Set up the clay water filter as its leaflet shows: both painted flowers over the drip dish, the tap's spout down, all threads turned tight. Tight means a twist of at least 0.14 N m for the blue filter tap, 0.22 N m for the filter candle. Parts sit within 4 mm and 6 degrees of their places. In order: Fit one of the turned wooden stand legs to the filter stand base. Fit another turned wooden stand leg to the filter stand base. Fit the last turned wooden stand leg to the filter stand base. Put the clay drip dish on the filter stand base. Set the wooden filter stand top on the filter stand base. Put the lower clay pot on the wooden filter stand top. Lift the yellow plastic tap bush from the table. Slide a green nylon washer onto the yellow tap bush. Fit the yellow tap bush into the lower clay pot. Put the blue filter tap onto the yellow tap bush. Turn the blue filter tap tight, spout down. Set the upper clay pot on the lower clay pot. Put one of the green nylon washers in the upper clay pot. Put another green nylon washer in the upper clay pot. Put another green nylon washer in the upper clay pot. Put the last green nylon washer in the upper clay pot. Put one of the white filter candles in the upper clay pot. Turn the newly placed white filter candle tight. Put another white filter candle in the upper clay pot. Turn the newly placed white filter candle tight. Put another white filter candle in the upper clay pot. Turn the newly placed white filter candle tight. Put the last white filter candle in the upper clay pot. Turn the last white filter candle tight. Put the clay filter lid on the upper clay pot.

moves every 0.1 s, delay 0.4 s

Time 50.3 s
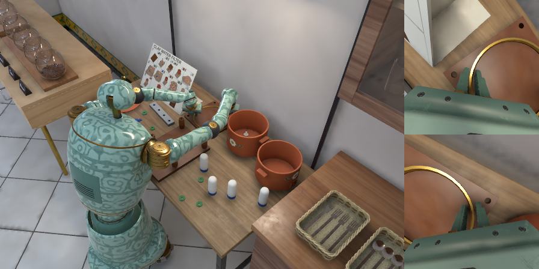C546 R532849627502599516598502479007e504795551 L481849639509591541598500479007e405786609

R500484499 L499484500
R499469498 L498469499
R495459496499499500500 L494458496500498501500
R490459493497498501500 L489456493499497502500
R487459491497498502500 L486457492498497502500
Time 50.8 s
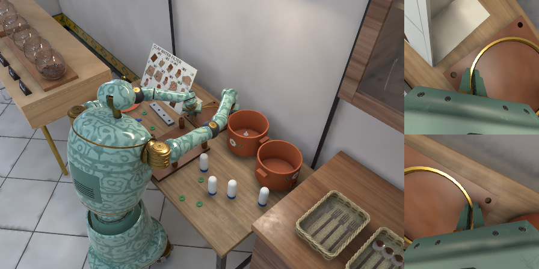C546 R533849627502599516598502479008e504794551 L481849639509591541598499479007e405785609

R486459490497498501500e506483494 L485457491498498501500
R484459489498498501500 L483457489498498501500
R483460489498498501500 L482458489499498502500
R482460488498498501500 L481459488
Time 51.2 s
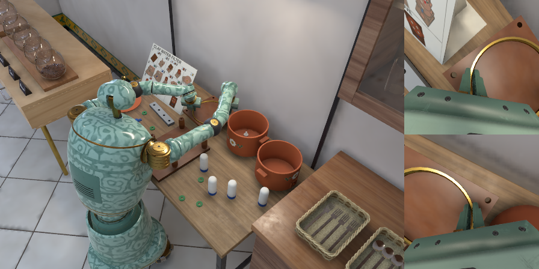C546 R530833626501599514598502479008e507785549 L479833636507592539598501480007e402774612

R482461488 L481460488500498501500
R480461487499498501500 L479460487
R479461486 L478461487500498500500
R477462486500498500500 L476462486
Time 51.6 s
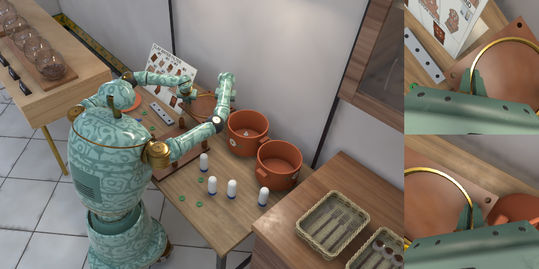C546 R524817622499599511598503480008e510778545 L473816632506593537598501481007e396762615

R475463485 L474463486501498500500
R474464485501497499500 L473465486
R473465485 L472466485502498500500
R471467484502497499500 L470469484503498499500
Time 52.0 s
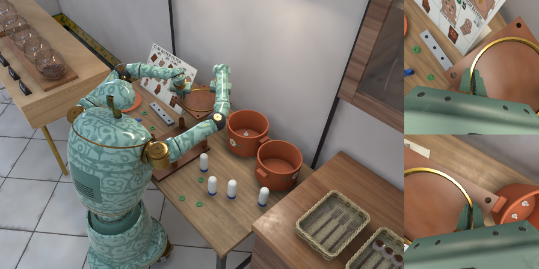C546 R516801616498599511598504481007e512770541 L465801626506593536598501482007e389750617

R469470484502498498500e500481489 L468472484503498499500
R469478484502498498500e501483487 L468480485503498499500
R472486486502498498500 L470488486503498499500
R483493491 L481495492
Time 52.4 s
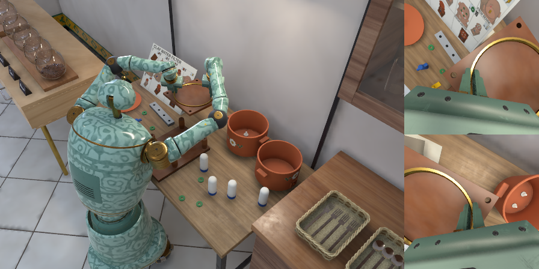C546 R505787610499599512598503482007e512763537 L454787620506592538599500483007e379740617

R494496496 L492497497
R499498498500498500500
hold
hold
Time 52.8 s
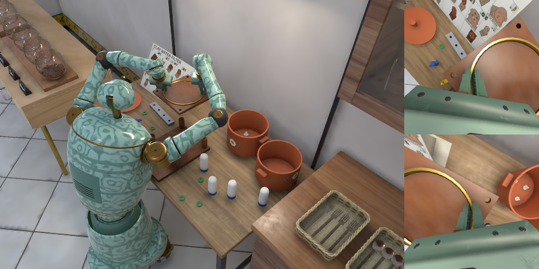C546 R493779604502599516599500483007e513758534 L442780613509590542599498484007e371736618

hold
B492497500
B478492500
B463487501
